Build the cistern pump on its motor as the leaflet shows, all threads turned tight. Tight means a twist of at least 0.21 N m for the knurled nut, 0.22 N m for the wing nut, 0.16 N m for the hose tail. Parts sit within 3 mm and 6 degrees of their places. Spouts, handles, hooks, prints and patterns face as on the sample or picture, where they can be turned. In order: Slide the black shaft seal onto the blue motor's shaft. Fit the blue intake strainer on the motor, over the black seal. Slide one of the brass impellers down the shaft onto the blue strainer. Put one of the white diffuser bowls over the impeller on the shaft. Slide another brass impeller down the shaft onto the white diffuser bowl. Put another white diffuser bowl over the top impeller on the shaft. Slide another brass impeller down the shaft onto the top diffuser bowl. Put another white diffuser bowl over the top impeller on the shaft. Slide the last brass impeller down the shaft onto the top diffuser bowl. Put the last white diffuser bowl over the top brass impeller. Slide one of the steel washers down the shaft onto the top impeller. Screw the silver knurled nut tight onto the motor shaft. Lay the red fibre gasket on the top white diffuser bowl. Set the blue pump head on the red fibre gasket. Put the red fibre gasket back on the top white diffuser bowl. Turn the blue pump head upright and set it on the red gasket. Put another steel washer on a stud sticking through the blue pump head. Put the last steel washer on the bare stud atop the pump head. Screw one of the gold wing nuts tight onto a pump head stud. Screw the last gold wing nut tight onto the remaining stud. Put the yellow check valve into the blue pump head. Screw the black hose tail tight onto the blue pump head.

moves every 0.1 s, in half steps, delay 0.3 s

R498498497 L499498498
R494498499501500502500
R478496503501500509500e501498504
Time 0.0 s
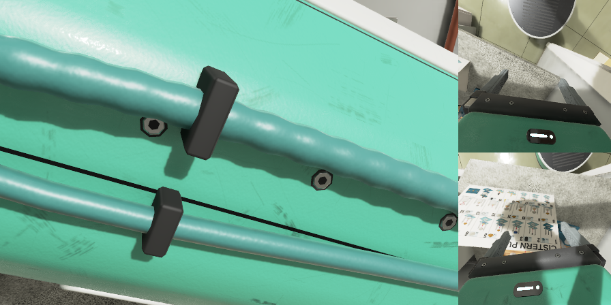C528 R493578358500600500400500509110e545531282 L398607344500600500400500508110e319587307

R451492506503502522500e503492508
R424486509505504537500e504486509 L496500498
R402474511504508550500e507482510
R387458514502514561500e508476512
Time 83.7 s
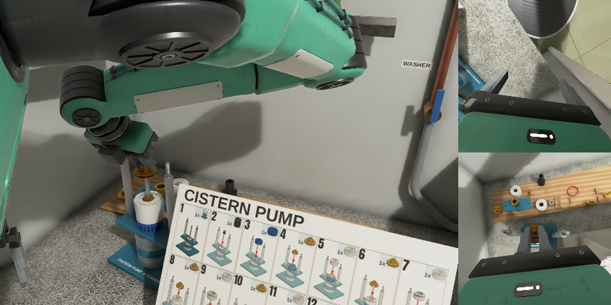C528 R460591414521582554593501462016e539533399 L405617359500600500407500462110e351596291

R499546498
R499530498
R499518496
R499514496500500500514
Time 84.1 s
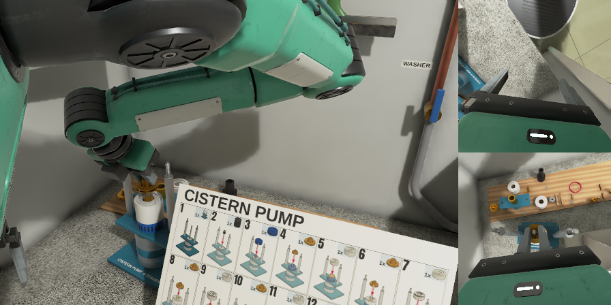C528 R460601414521582553593501462016e538537398 L405617359500600500407500462110e351596291

hold
hold
hold
R499496498
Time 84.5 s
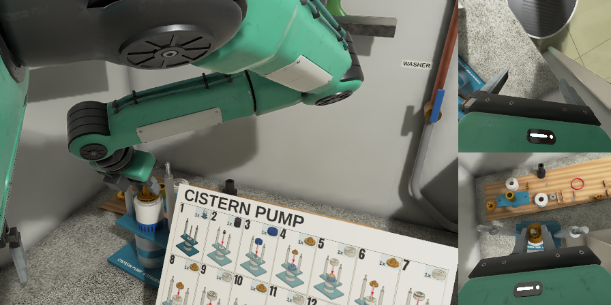C528 R460605414521582553593501462030e537539397 L405617359500600500407500462110e351596291

R499484498
R499468496
R499448496
R499436498
R502444506
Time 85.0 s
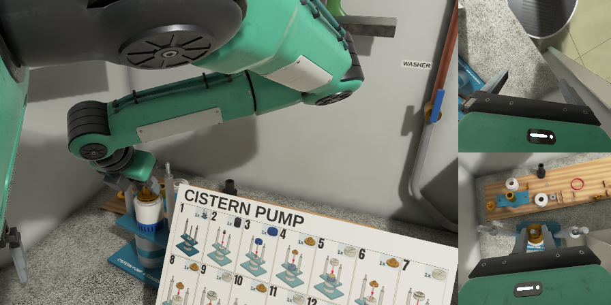C528 R460604414521582553593501462030e538538397 L405617359500600500407500462110e351596291

R506466513498500501500
R517494530493502504500
R528514550489504506540
R534528569487506506540
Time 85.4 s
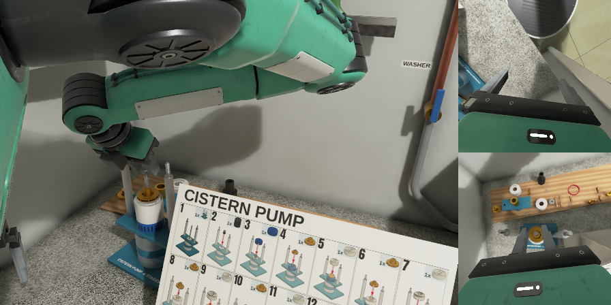C528 R460593414521582553593501463030e539534398 L405617359500600500407500462110e351596291

R537536583486508507540
R529542590487510506521
R515544592491510505500
R499550589495512504500e465512521
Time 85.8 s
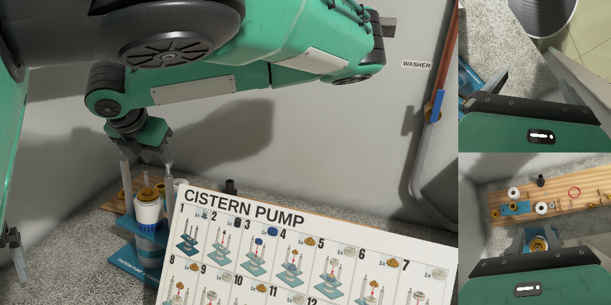C528 R465595425519586547592501460053e545530395 L405617359500600500407500462110e351596291

R489554591499514503500
R484554590500512500500
R485556587500508500500
R485560586
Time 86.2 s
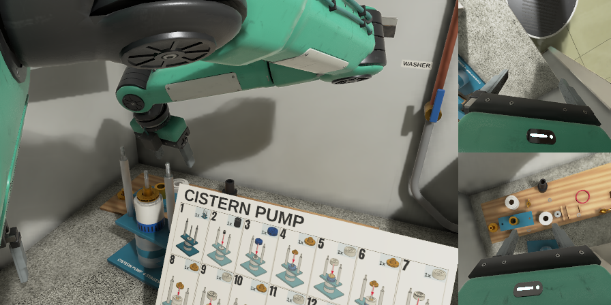C528 R469605445519590538588501453074e543530397 L405617359500600500407500462110e351596291

R484560584
R485560581
R487560574
R489562554
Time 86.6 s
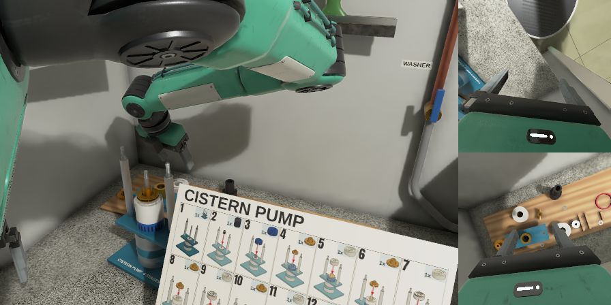C528 R466618465522591536585501447074e531536402 L404617359500600500407500462110e351596291

R490560533
R494550513
R496536501
R499516496
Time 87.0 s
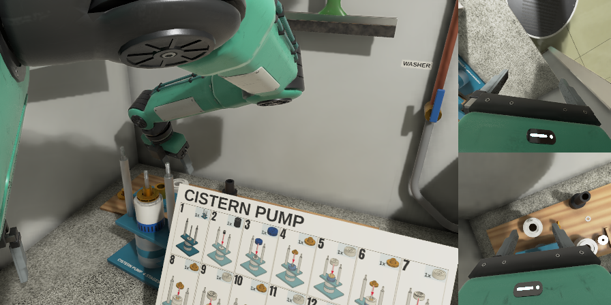C528 R464631481522590537585501447074e516543404 L404617360500600500407500462110e351596291

R499502496500500500500
hold
hold
hold
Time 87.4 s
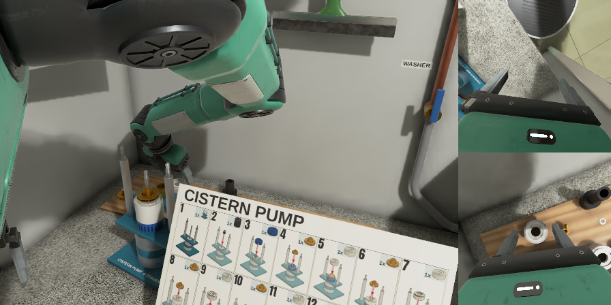C528 R463639484522590537585502447074e511548404 L405617359500600500407500462110e351596291

R499506498
R499516498
R499526496
R499530496
R499524496
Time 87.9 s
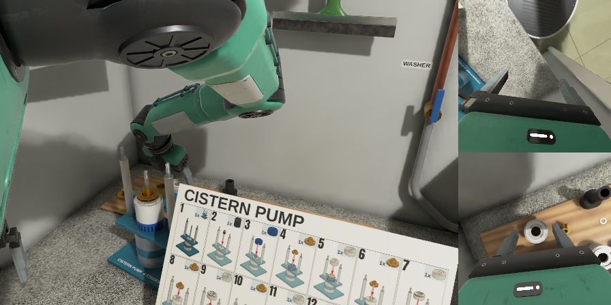C528 R463640484522590537585502447074e510548404 L405617359500600500407500462110e351596291

R499514498
R501504497
hold
R499496496500500500460
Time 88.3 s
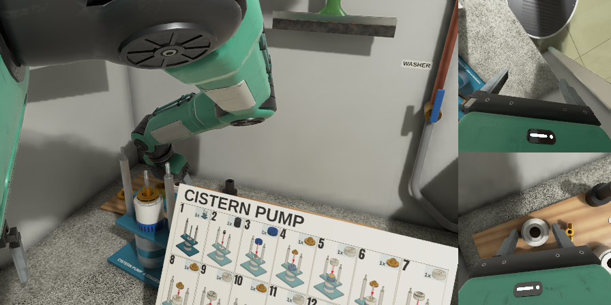C528 R463646484521590537585501447074e506551403 L404617359500600500407500462110e351596291

R499498498500500500460
R499498498500500500460
R499498496500500500490
R499496496500500500490
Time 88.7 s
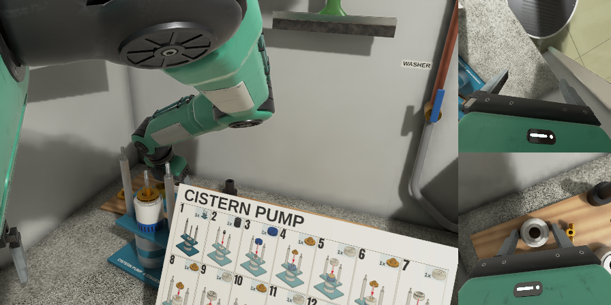C528 R463647484521590537585502447061e506551403 L405617359500600500407500462110e351596291

R499486498500500500490
R499470498e510482509
R499450496
R499434490
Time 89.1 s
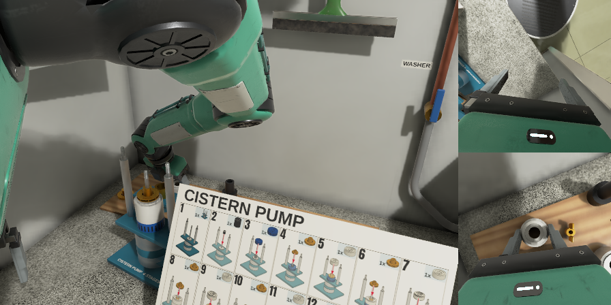C528 R463647484521590537585501447056e506551403 L405617359500600500407500462110e351596291

R498430475
R497430459
R496432438
R493432424
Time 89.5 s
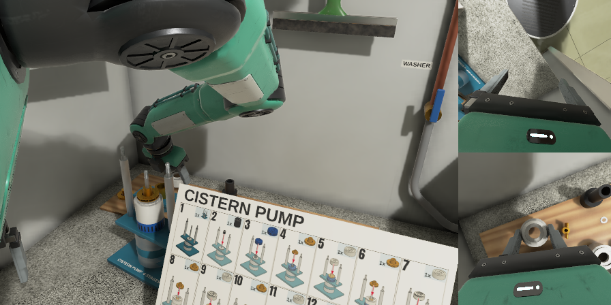C528 R463638483521590537585501447056e512546404 L404617359500600500407500462110e351597291

R493430418
R494430415
R494432415e538472493
R494432415e532472495
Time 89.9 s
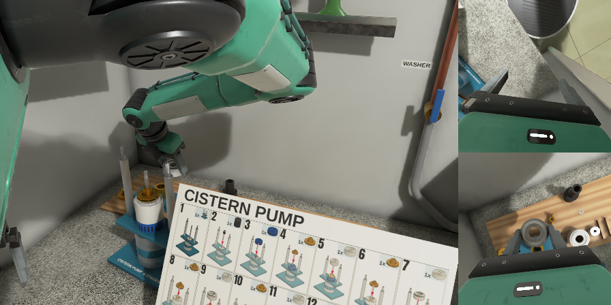C528 R463624471521590537585502447056e524540403 L405617359500600500407500462110e351597291

R492432416
R492432416
R494432415
R494434415
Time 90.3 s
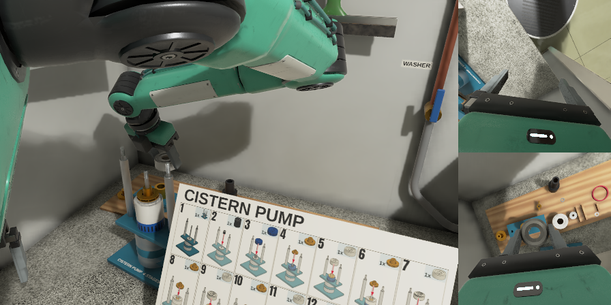C528 R462610453521590537585502447056e534534401 L405617359500600500407500462110e351596291

R492434416
R493434418
R493440424
R494450432
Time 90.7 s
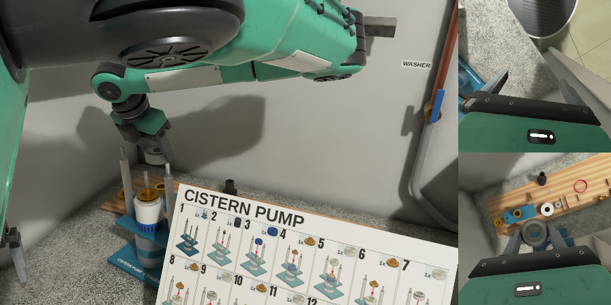C528 R461595433521591537585502447056e540529399 L405617359500600500407500462110e351597291

R496472444
R497496459
R497520473499500498500
R497534486
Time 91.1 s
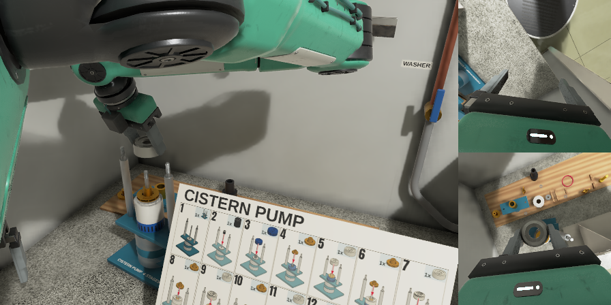C528 R460584419521591537585501447056e541528399 L405617359500600500407500462110e351597291

R497532492
R499520496
R499508496
hold
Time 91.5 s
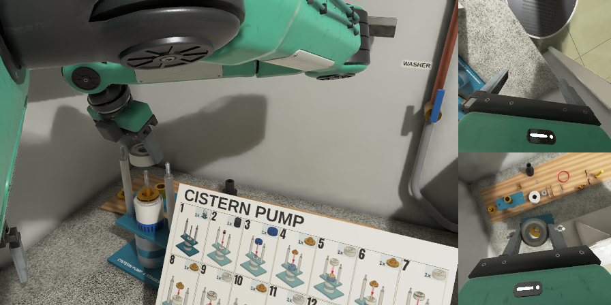C528 R460588414522591536585500447056e540531399 L405617359500600500407500462110e351597291

hold
hold
R497506499
R497516497
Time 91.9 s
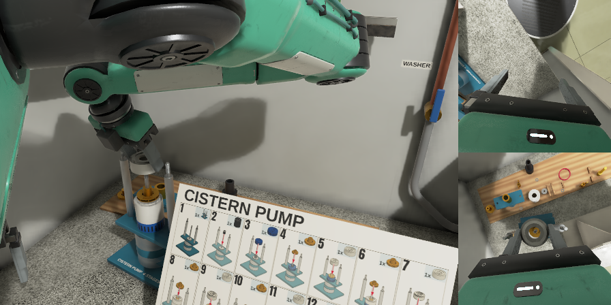C528 R460590413522591536585501447056e540532398 L405617359500600500407500462110e351597291

R499534496e494508500
R499548496
R499556498
R499556498
R499542496
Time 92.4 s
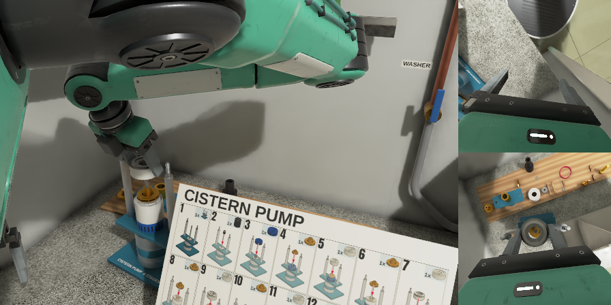C528 R460594413522591536585501447056e539533398 L405617359500600500407500462110e351597291

R499526496
R497516497
R499512498
hold
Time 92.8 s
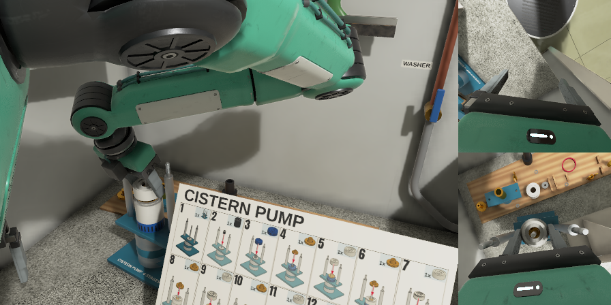C528 R460606413522591536585500447056e538537397 L405617359500600500407500462110e351597291

hold
hold
R499500498502500499510
R499500498502500499509
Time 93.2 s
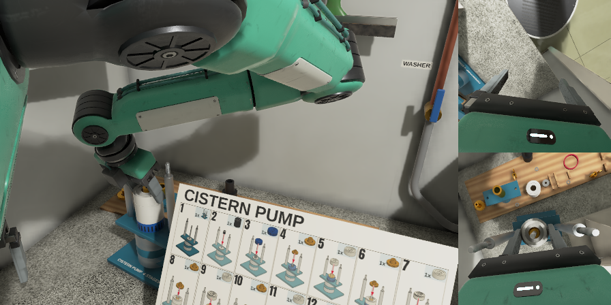C528 R459608413522591536585501447056e538538397 L404617359500600500407500462110e351596291

hold
hold
R499490496
R499478496
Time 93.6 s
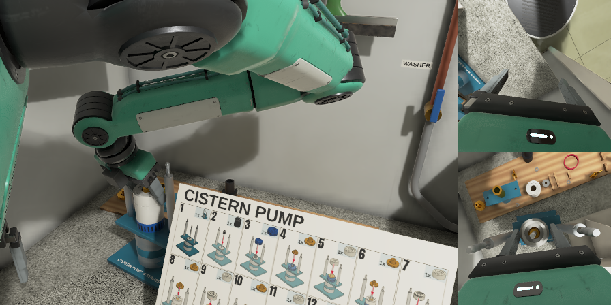C528 R460609414522591537585501447065e538538397 L405617359500600500407500462110e351597291

R499454498
R499426498
R497408499496494501500
R498400501493486504500
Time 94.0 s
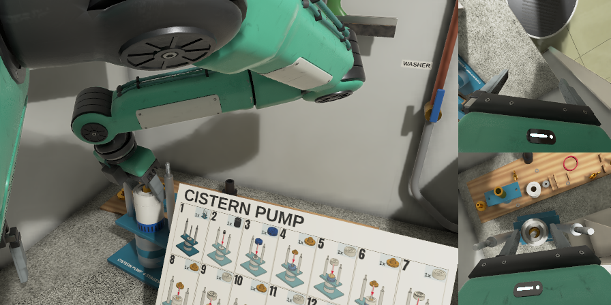C528 R460606413522590537585501447065e538538397 L405617359500600500407500462110e351597291

R500406506491476505500
R499418509491470505500
R497440516492468503500
R492468526496470501500
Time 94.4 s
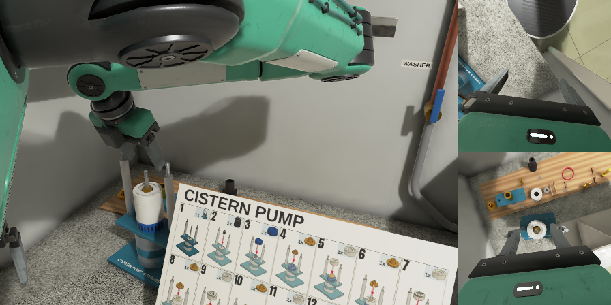C528 R460587414517592535588501453065e542530398 L404617359500600500407500462110e351597291

R485500541500472500500
R476530555504470499500e492498507
R471552569509468497469
R468560579512466498500
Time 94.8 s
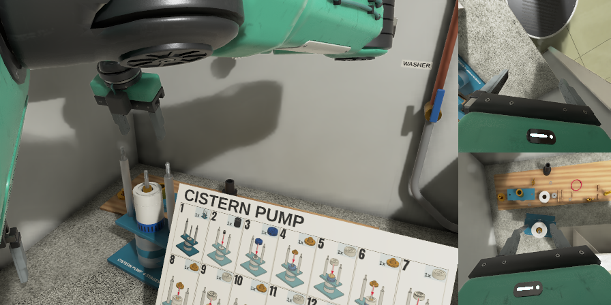C528 R459577419508594534597501474065e547522397 L405617359500600500407500462110e351597291

R466566579513464500500
R464568580513464502500
R461568579513464502500
R461570577513464502500
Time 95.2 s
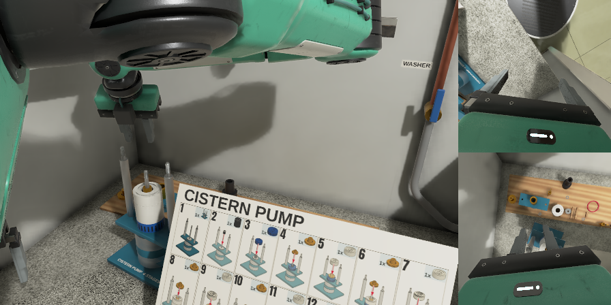C528 R452588434500591540600500498034e544524399 L404617360500600500407500462110e351596291

R458572574514464504500
R454574571512466504500
R452576565510466503500
R449576562510466503500
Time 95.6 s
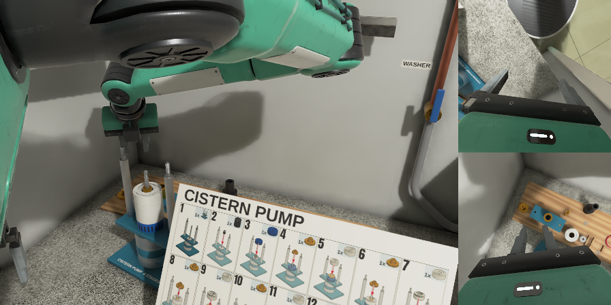C528 R444603452488588547597500524034e538529401 L405617359500600500407500462110e351596291

R448576558508468506500
R449578554508470506500
R458574544508476504500
R471570527505484502500
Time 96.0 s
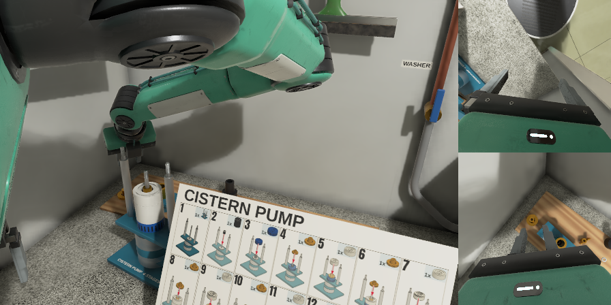C528 R434619466474584548588500548034e528536403 L405617359500600500407500462110e351596291

R484560514503492501500
R492546503501496502500
R497526497
hold
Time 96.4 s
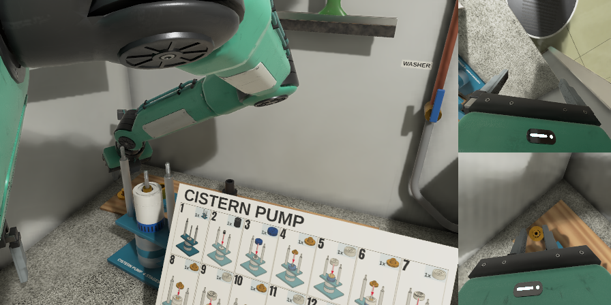C528 R426634475465581546580500561034e515543405 L404617360500600500407500462110e351596291

hold
R499498498
hold
hold
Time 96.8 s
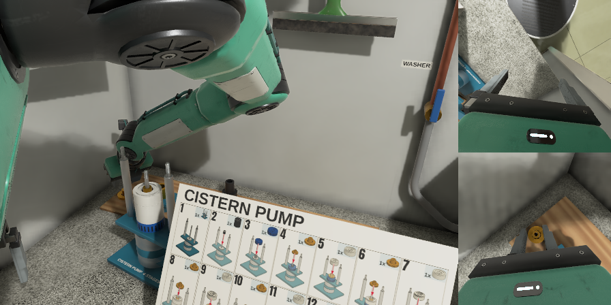C528 R426639476464581546579501561034e511546405 L405617359500600500407500462110e351597291

hold
R501504496
R501510496
R500518494
R501522496
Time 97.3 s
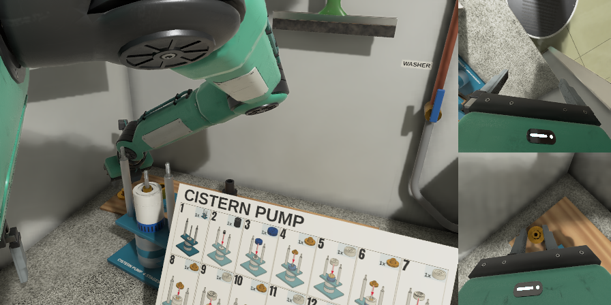C528 R426640476464581546579500561034e511546405 L404617359500600500407500462110e351597291

R501518496
R499510498
hold
hold
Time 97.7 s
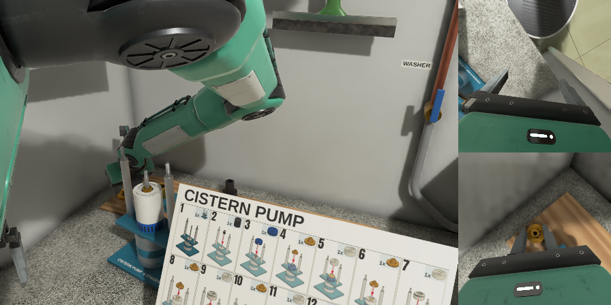C528 R426644475464581546579501561034e509548404 L405617359500600500407500462110e351597291

hold
R499498496499500498466
hold
R499496496500500500500
hold
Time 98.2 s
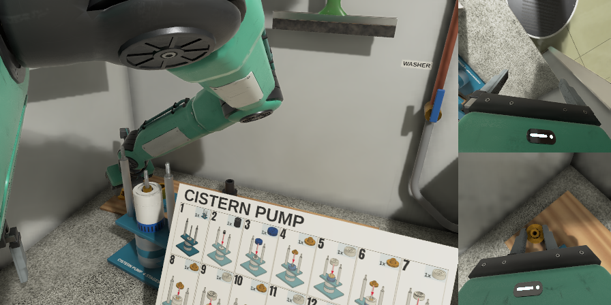C528 R426645475464581546579501561034e508549404 L405617359500600500407500462110e351597291

R499490498
R499480498
R501460497
R502442495500502500500
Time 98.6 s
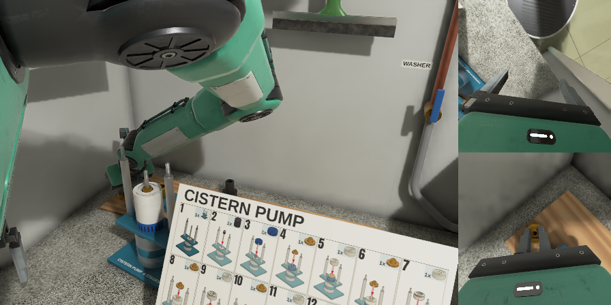C528 R426645475464581546579500561016e508549404 L404617359500600500407500462110e351597291

R511430488500506500500
R524426477500514500500
R539424466500522500500
R550426453500528500500
